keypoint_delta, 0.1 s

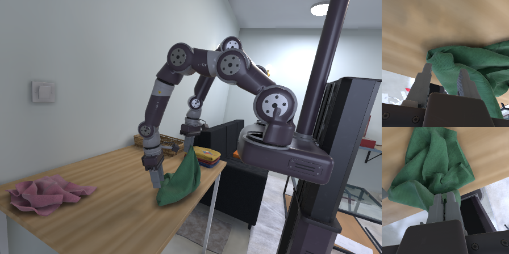R 25 276 835, -1 100 0, 62 0 78, 7. L -76 374 679, 26 96 5, 11 -8 99, 42. Base. Camera 463, 3 19 98, 99 -14 0

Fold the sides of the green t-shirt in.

R500500500503500504497500497 L513497500475505502494501501 B500500500
